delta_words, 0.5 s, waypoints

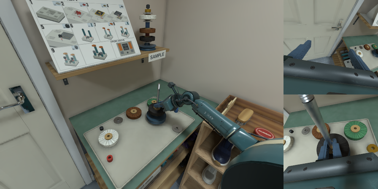R 88 436 574, -64 58 51, 63 0 78, 12. L -530 123 8, -24 48 84, 95 -5 30, 110. Base. Head -27 32. Camera 551, 0 54 84, 100 0 0

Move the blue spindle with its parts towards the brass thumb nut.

R right 10 down 12 away 9 tipaway 1 open 28 L near 2 tipaway 0 B500500500
